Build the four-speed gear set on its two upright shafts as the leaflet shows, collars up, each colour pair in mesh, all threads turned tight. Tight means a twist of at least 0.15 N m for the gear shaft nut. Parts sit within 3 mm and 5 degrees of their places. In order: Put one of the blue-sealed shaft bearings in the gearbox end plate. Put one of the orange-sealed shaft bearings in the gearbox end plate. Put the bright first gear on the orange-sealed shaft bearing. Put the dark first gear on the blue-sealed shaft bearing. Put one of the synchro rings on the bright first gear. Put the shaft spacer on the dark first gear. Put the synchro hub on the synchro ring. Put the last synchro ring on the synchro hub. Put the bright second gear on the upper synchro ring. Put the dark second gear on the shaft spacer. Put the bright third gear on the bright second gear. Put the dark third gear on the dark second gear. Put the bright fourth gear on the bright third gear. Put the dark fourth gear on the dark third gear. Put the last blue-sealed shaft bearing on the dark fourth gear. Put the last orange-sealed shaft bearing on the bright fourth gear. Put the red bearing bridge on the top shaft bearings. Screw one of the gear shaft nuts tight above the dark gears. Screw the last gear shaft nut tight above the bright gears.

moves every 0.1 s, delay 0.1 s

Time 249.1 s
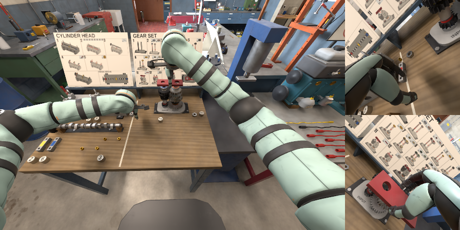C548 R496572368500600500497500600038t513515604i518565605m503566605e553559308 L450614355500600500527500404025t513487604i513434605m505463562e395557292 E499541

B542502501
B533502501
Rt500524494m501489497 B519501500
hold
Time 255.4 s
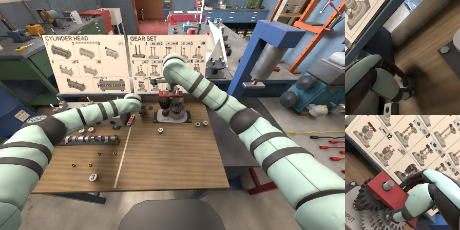C549 R497587366500600500499500600055t513505605i518573606m504573605e556568304 L450631370500600500527500404013t513478604i513443605m505462553e406567294 E499541

R507471492 L507470498
R515476485 L511467497500499500500
R523485478 L518460497500499500500
R529494473 L524454497500498500500
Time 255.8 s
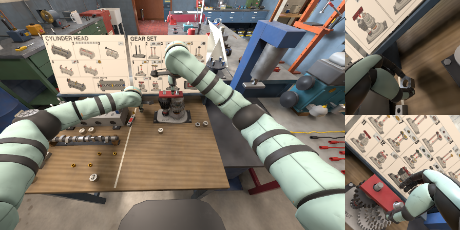C549 R501577362500600500499500600055t513505605i518573606m504573605e562566304 L453618370500600500528500404013t513478604i513443605m505462553e407559296 E499541

R531498470 L527451496
R532499470 L527451496500498500500
R531499470 L526451496499498500500e520472510
R530499470 L526451496499498500500
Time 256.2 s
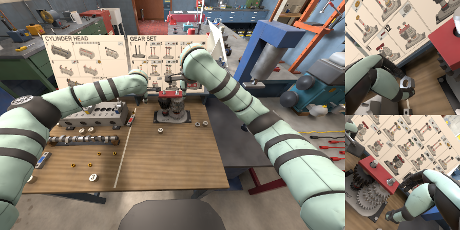C549 R514576349500600501499499600055t513505605i518573606m504573605e576570301 L464597369500600500531500405013t513478604i513443605m505462553e413548300 E499541

R529499471 L526450496500497500500
R527499473 L527454496
R522499478 L532467495500498500500
R516499484 L536483494500498500500
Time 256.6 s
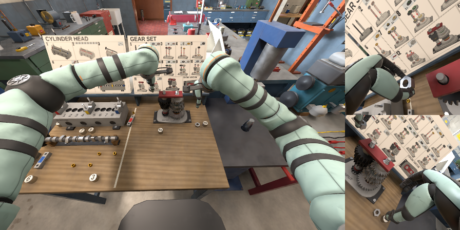C549 R526576338500600501499499600055t513505605i518573606m504573605e591568296 L476578368500600500534500406013t513478604i513443605m505462553e424537303 E499541

R508499492 L530498496500498500500
R502499497 L521506497
L510505498
L502501498
